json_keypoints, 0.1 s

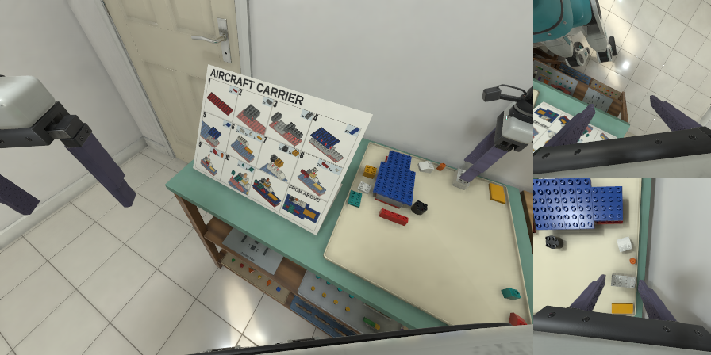R 492 -609 62, 0 1 -100, 73 -68 -1, 76. L 340 250 244, 0 0 -100, 0 100 0, 128. Base. Camera 146 -7 498, 64 -6 -77, -9 -100 0
{"right": {"points": [492.5, -609.4, 182.3, 457.4, -575.9, 62.6, 527.2, -641.4, 62.0]}, "left": {"points": [339.6, 250.5, 363.6, 339.6, 324.4, 243.6, 339.8, 176.4, 243.7]}, "base": [0.0, 0.0, 0.000]}

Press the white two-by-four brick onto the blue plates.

{"right": {"points": [491.5, -618.3, 173.2, 455.0, -587.5, 53.2, 527.5, -650.0, 53.3]}}
